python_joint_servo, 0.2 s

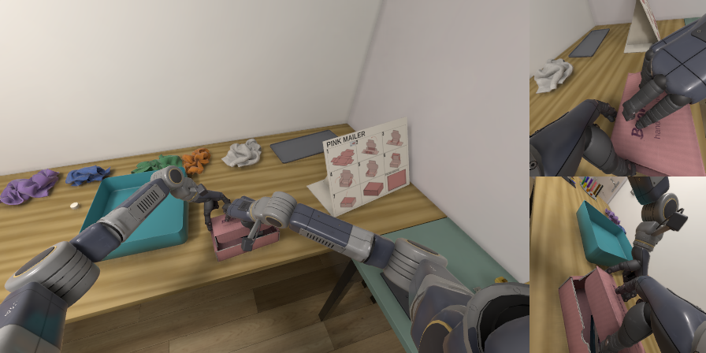R joints 35 49 -86 92 36 -49 5, 526 -10 101, 22 2 -98, 64 75 16, 87, tips 13 -5 125, 25 94 128, 6 101 125, -10 40 66, -21 39 60. L joints 18 63 -75 43 91 -63 -22, 583 56 67, -39 -14 -91, -69 70 19, 82, tips 14 3 124, 20 -96 126, 6 -93 126, -10 -42 59, -22 -40 54. Torso joints 632. Base. Head -10 43. Camera 112 -16 698, 71 -13 -69, -18 -98 0
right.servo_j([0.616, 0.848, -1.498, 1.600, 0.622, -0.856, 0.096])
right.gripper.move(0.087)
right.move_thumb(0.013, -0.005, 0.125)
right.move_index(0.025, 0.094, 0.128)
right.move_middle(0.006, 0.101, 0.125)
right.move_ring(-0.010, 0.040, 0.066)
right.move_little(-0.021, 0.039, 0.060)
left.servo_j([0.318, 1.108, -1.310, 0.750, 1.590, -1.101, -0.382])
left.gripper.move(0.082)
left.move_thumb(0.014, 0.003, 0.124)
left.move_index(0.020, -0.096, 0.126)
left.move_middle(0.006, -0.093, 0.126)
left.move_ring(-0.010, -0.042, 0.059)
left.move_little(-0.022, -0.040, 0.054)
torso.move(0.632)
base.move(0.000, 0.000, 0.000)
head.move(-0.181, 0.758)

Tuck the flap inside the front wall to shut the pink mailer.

right.servo_j([0.574, 0.875, -1.500, 1.563, 0.667, -0.879, 0.073])
right.gripper.move(0.089)
right.move_thumb(0.003, -0.004, 0.124)
right.move_index(0.035, 0.106, 0.123)
right.move_ring(-0.010, 0.041, 0.066)
right.move_little(-0.021, 0.039, 0.059)
left.servo_j([0.312, 1.097, -1.309, 0.744, 1.598, -1.101, -0.402])
left.gripper.move(0.068)
left.move_thumb(0.015, -0.003, 0.125)
left.move_index(0.024, -0.093, 0.126)
left.move_middle(0.007, -0.093, 0.125)
left.move_little(-0.022, -0.041, 0.053)
torso.move(0.631)
base.move(0.000, 0.000, 0.001)
head.move(-0.182, 0.758)
